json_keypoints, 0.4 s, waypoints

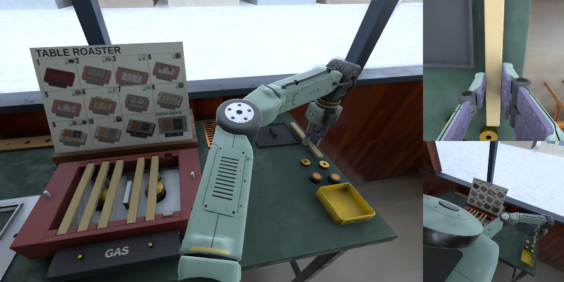R 693 -460 31, 0 0 -100, 0 -100 0, 19. Base. Camera 240 -15 477, 75 -13 -65, -17 -99 0
{"arm": {"points": [692.2, -459.8, 151.0, 692.7, -440.7, 30.9, 692.8, -479.9, 31.1]}, "base": [0.0, 0.0, 0.000]}

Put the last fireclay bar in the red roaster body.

{"arm": {"points": [646.4, -318.9, 210.6, 647.0, -305.2, 90.5, 647.1, -333.6, 90.7]}, "base": [0.0, 0.1, 0.000]}
